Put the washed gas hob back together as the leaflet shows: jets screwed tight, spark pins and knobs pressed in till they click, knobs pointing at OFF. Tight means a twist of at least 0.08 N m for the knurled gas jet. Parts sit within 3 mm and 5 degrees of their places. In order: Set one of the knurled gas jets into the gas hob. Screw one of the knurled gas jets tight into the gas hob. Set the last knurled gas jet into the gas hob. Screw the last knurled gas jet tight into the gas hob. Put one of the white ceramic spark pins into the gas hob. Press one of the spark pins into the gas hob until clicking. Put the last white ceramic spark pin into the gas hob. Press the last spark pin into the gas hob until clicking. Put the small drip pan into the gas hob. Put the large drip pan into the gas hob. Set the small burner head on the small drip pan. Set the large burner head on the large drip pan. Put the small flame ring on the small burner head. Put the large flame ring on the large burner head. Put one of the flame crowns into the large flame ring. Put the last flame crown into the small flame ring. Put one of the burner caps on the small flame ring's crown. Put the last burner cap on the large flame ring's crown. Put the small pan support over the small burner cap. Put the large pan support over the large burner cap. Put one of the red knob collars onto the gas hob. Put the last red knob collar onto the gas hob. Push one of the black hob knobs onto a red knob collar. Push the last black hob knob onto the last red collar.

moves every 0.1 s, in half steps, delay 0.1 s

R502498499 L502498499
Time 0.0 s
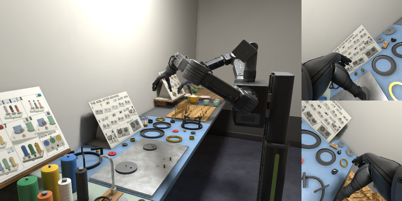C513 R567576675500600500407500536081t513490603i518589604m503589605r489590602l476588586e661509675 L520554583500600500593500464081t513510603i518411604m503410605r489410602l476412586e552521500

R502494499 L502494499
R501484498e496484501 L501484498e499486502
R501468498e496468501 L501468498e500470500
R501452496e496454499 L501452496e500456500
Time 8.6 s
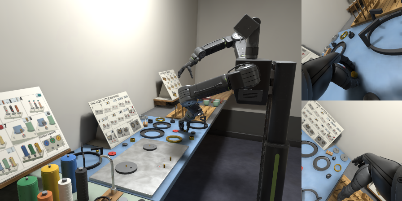C513 R567545675500600500407500536081t513490603i518589604m503589605r489590602l476588586e661478675 L562634630500600500562500422030t513481604i520439605m505439605r492466556l482467550e552556548

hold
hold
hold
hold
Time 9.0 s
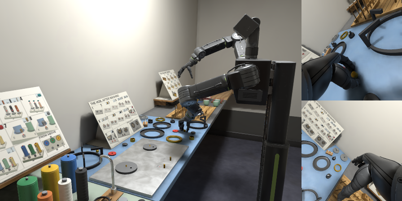C513 R567545675500600500407500536081t513490603i518589604m503589605r489590602l476588586e661478675 L562634630500600500562500422030t513482605i520439605m505439605r492466556l482467550e551556548

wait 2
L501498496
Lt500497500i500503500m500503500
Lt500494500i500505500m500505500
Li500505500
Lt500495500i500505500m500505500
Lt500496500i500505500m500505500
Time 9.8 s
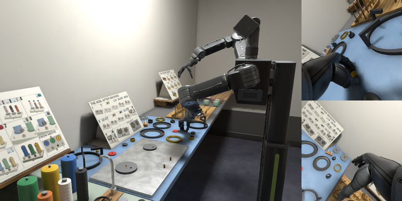C513 R567545675500600500407500536081t513490603i518589604m503589605r489590602l476588586e661478675 L562634630500600500563500422021t513477605i520444605m505443605r492466556l482467550e551556548

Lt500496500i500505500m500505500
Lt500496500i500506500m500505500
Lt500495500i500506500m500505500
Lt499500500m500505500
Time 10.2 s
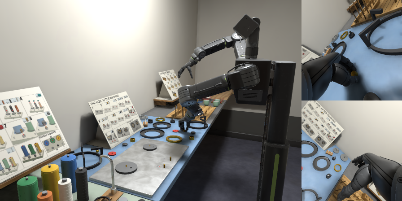C513 R567545675500600500407500536081t513490603i518589604m503589605r489590602l476588586e661478675 L562634630500600500562500422011t513473605i520450606m505449605r492466556l482467550e551556548

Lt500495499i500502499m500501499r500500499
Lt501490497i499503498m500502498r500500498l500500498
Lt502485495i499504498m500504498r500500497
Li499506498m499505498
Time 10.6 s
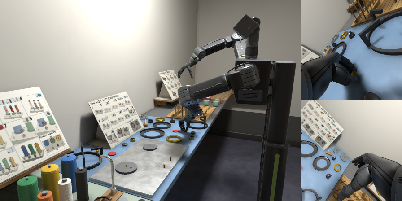C513 R567545675500600500407500536081t513490603i518589604m503589605r489590602l476588586e661478675 L562634630500600500562500422009t513472605i520451605m506450605r492466555l482467549e551556548

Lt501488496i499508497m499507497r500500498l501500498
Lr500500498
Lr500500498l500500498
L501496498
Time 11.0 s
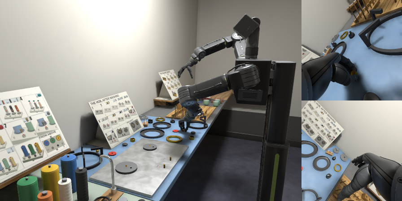C513 R567545675500600500407500536081t513490603i518589604m503589605r489590602l476588586e661478675 L562634630500600500562500422007t513471604i521451605m505451605r492466552l483467547e551556548

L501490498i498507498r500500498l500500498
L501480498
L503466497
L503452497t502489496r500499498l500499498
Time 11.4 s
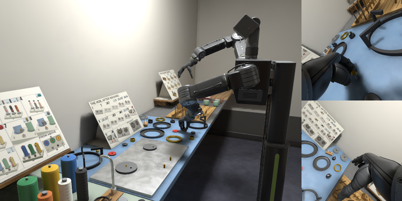C513 R567545675500600500407500536081t513490603i518589604m503589605r489590602l476588586e661478675 L562632630500600501563500422007t513471604i521451606m505451605r492467550l482467545e551554547

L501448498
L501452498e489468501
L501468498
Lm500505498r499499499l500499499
